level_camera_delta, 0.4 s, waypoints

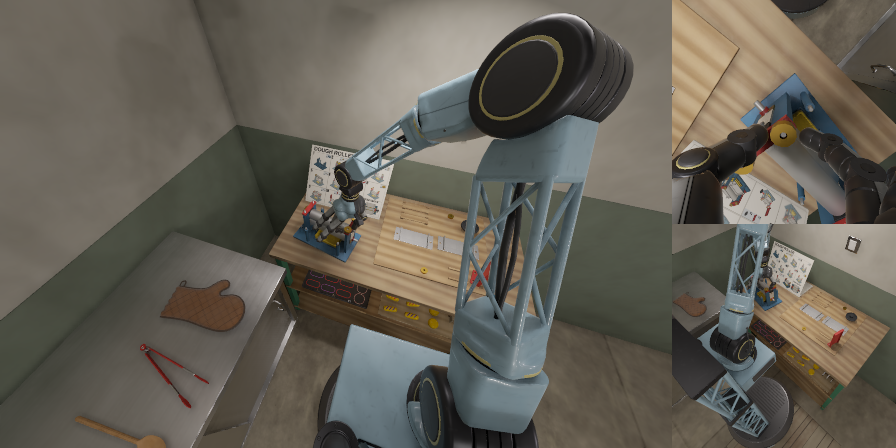R 56 718 546, 1 100 0, -95 1 -31, 34, tips 0 -30 176, 30 125 157, 0 27 178, -30 125 157. Base. Head 17 52. Camera 1774, 1 79 62, 100 -1 0

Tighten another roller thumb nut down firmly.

R499500498500408500501t500500500i500500500m500500500r500500501 B500500500 E499500
